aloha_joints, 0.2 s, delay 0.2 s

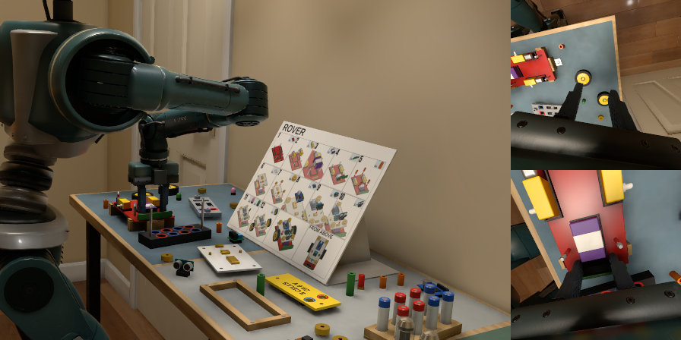R joints 83 -6 -109 104 -102 73 -158, 261 102 45, 0 2 -100, 100 1 0, 41. L joints 93 101 -81 128 -83 99 4, 281 418 223, 0 -1 -100, 39 92 0, 41. Torso joints 405. Base. Camera -273 -1329 471, 48 85 -20, 87 -48 5
[1.616, 1.770, -1.419, 2.238, -1.452, 1.726, 0.074, 0.37, 1.453, -0.113, -1.899, 1.807, -1.773, 1.280, -2.758, 0.37, 0.405, 0.000, 0.000, 0.000]

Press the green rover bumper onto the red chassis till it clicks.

[1.616, 1.769, -1.419, 2.237, -1.452, 1.726, 0.074, 0.37, 1.447, -0.125, -1.903, 1.789, -1.760, 1.287, -2.767, 0.28, 0.405, 0.000, 0.000, 0.000]
